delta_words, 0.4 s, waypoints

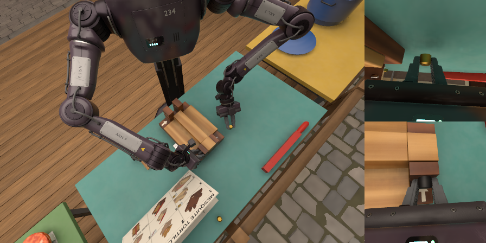R 19 803 178, 55 79 28, 66 -21 -72, 25. L 189 835 330, 18 72 -67, 94 6 33, 21. Base. Camera 880, -7 91 40, 100 8 0

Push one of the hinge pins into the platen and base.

R right 1 up 1 away 1 tipaway 0 close 25 L left 5 up 25 near 4 ccw 16 tipleft 26 close 21 B500500500
